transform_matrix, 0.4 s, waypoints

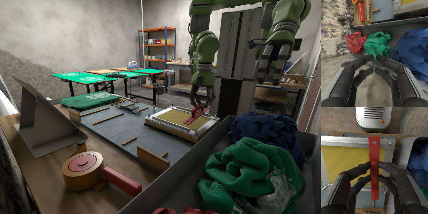R 462 43 131, -1 -1 -100, -8 100 -1, 9, tips 18 -12 146, 18 13 146, -18 13 146, -18 -13 146. L 533 276 281, 64 0 -77, -77 0 -64, 3, tips 18 10 147, 18 -9 147, -18 -9 147, -18 9 147. Base. Camera 1073 334 356, -71 -62 -33, -65 76 -1
right matrix: -0.997 -0.082 -0.008 0.462 -0.082 0.997 -0.013 0.043 0.009 -0.012 -1.000 0.131; gripper: 0.009; thumb: 0.018 -0.012 0.146; index: 0.018 0.013 0.146; middle: -0.018 0.013 0.146; ring: -0.018 -0.013 0.146
left matrix: 0.002 -0.766 0.643 0.533 -1.000 -0.003 0.000 0.276 0.002 -0.643 -0.766 0.281; gripper: 0.003; thumb: 0.018 0.010 0.147; index: 0.018 -0.009 0.147; middle: -0.018 -0.009 0.147; ring: -0.018 0.009 0.147
base: 0.000 0.000 0.000

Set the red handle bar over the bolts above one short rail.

right matrix: -1.000 -0.007 -0.002 0.464 -0.006 1.000 -0.002 0.067 0.002 -0.002 -1.000 0.122; gripper: 0.000; thumb: 0.018 0.012 0.133; index: 0.018 -0.021 0.125; middle: -0.018 -0.021 0.125; ring: -0.018 0.021 0.125
left matrix: 0.001 -0.766 0.642 0.533 -1.000 -0.003 -0.001 0.275 0.002 -0.642 -0.766 0.281; thumb: 0.018 0.009 0.146; index: 0.018 -0.010 0.146; middle: -0.018 -0.010 0.146; ring: -0.018 0.009 0.146
